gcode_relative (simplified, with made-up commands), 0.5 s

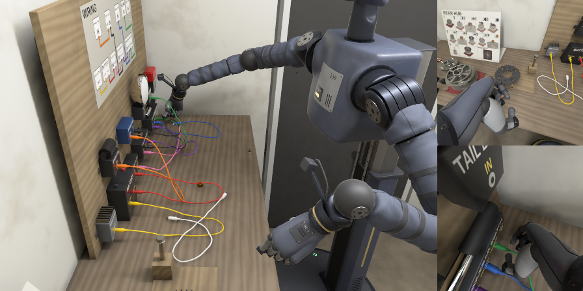R 583 -619 41, 52 28 -81, -18 -89 -42, 11, tips 17 28 107, 17 66 108, 6 43 74, -10 41 66, -21 39 59. L 382 359 191, 4 -53 -84, -92 -34 17, 10, tips 18 -29 107, 17 -65 108, 7 -43 74, -10 -40 66, -21 -39 59. Base. Camera 621 894 781, -17 -84 -51, -98 19 1

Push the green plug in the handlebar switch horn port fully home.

T1 G91 G1 X1.6 Y0.7 Z-2.3 A0.0 B0.0 C0.0 S3.8
T1 M100 (thumb) 1.0 5.2 0.2
T1 M100 (index) 0.8 -4.3 -0.2
T2 G91 G1 X0.0 Y0.0 Z0.0 A0.0 B0.0 C0.0 S10.2
